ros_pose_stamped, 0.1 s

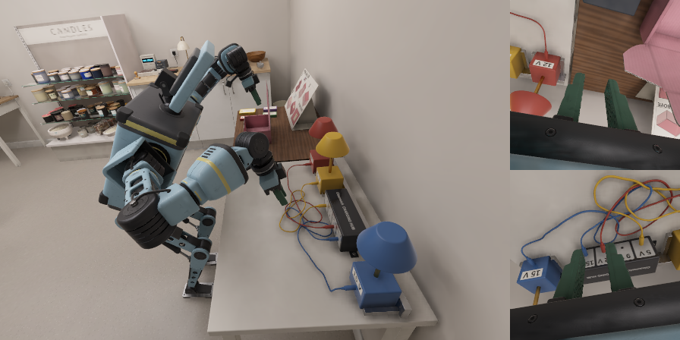R 535 -367 978, 37 -1 -93, 0 100 -1, 26. L 482 170 1102, 35 1 -93, 0 100 1, 26. Base. Camera 489 -927 1484, -4 82 -57, 100 -1 -9
right_pose: {position: {x: 0.5348, y: -0.3665, z: 0.9781}, orientation: {x: 0.001, y: 0.982, z: -0.006, w: 0.188}}
right_gripper: {position: 0.0259}
left_pose: {position: {x: 0.4823, y: 0.1704, z: 1.1024}, orientation: {x: 0.002, y: 0.984, z: 0.003, w: 0.180}}
left_gripper: {position: 0.0259}
base: {forward: 0.0000, left: 0.0000, turn_left: 0.000}

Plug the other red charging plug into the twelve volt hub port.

finished: true
